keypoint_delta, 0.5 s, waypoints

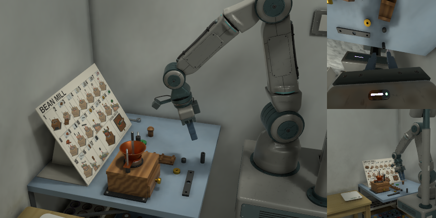R 105 639 1067, 30 95 2, -7 0 100, 30. Camera 767, 0 46 89, 100 -1 0

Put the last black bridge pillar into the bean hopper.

R529566515522491496528490497
